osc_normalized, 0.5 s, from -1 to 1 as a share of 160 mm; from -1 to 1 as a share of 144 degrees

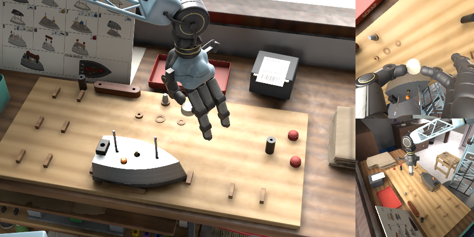R 582 -417 143, 0 -1 -100, -79 -62 1, 29, tips 0 -29 158, 30 96 176, 0 23 161, -30 95 176. Base. Camera -401 -324 1088, 71 -5 -71, -8 -100 -2

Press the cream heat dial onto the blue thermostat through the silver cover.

[-0.409, 0.641, 0.106, 0.000, 0.000, -0.078, 0.81, 0.000, 0.000, 0.000, 0.000, 0.000, 0.000, 0.000, 0.000, 0.000, 0.000, 0.000, 0.000, 0.000, 0.000, 0.000]
